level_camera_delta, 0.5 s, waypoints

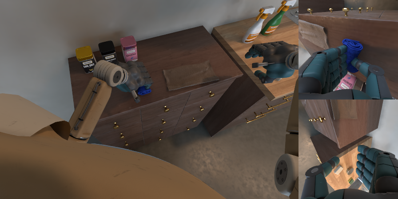R 493 518 474, 7 77 63, -11 -63 77, 57, tips 0 -43 181, 43 40 184, 14 40 184, -14 40 184, -43 40 184. L -47 612 450, 33 81 48, -81 50 -29, 10, tips 0 22 179, 43 -14 183, 14 -14 183, -14 -14 183, -43 -14 183. Camera 1613, 0 87 49, 100 0 0

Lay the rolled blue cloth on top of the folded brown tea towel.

R500500500500500500501t500499500i500500500m500500500r500500500l500500500 L517417508500516501490t500490496i500504499m500504499r500504499l500504499
